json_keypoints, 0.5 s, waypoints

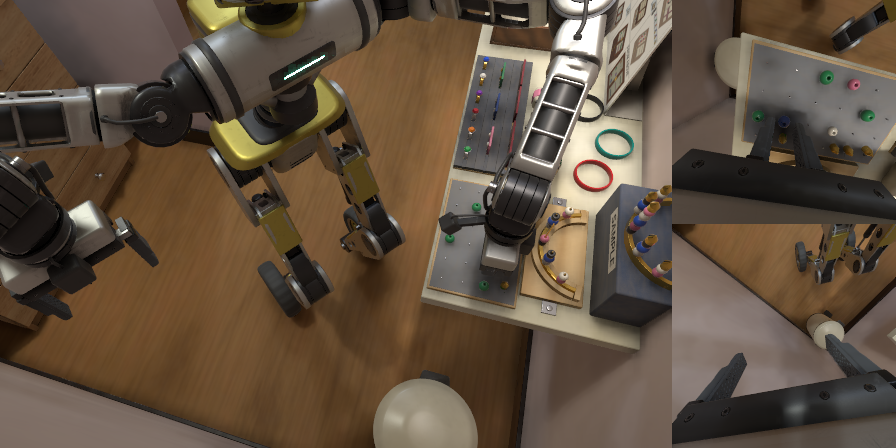R 252 -392 272, 0 0 -100, 0 100 0, 110. L 464 112 43, 0 0 -100, -63 78 0, 26. Base. Camera 627 -238 812, -43 20 -88, 56 82 -9
{"right": {"points": [251.9, -391.8, 391.6, 251.9, -456.9, 271.6, 251.9, -326.9, 271.5]}, "left": {"points": [464.5, 111.3, 162.5, 449.7, 129.5, 42.6, 478.6, 93.7, 42.4]}, "base": [0.0, 0.0, 0.000]}

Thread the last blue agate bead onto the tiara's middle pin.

{"left": {"points": [464.4, 111.7, 144.3, 449.9, 129.6, 24.3, 478.8, 93.8, 24.3]}, "base": [-0.3, 0.0, 0.000]}
